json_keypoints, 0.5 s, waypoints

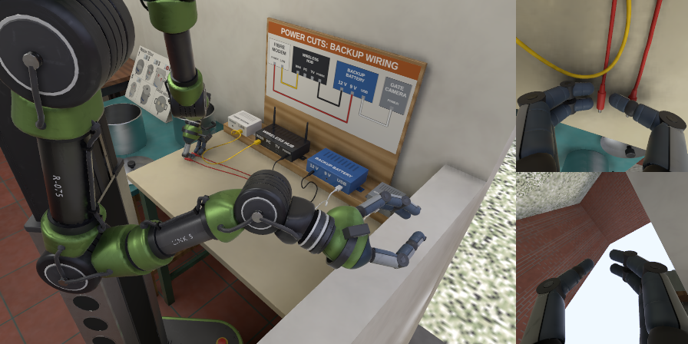R 531 -204 458, 93 35 -7, -26 81 53, 22, tips 0 -20 146, 12 19 147, -12 19 147. L 5 602 -1, 2 5 -100, -42 -90 -6, 18, tips 0 17 127, 12 -18 130, -12 -18 130. Base. Camera 309 -620 865, -3 79 -61, 100 5 2
{"right": {"points": [419.0, -246.3, 467.2, 536.4, -220.8, 447.1, 525.2, -186.7, 469.4], "thumb": [0.0, -20.4, 145.7], "index": [11.5, 19.0, 146.7], "middle": [-11.5, 18.7, 146.9]}, "left": {"points": [2.6, 595.3, 119.2, -2.9, 584.3, -1.7, 13.4, 619.0, 0.5], "thumb": [0.0, 17.3, 127.3], "index": [11.5, -18.3, 130.5], "middle": [-11.5, -18.0, 130.5]}, "base": [0.0, 0.0, 0.000]}

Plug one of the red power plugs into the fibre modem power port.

{"right": {"points": [419.0, -245.0, 467.5, 536.4, -219.5, 447.4, 525.3, -185.4, 469.6], "thumb": [0.0, -20.5, 145.6], "index": [11.5, 18.3, 146.5], "middle": [-11.5, 18.2, 147.0]}, "left": {"points": [2.8, 595.9, 112.9, -0.4, 589.2, -7.8, 12.1, 615.7, -6.0], "thumb": [0.0, 14.2, 129.7], "index": [11.5, -10.8, 130.5], "middle": [-11.5, -10.6, 130.5]}, "base": [0.0, 0.1, 0.000]}
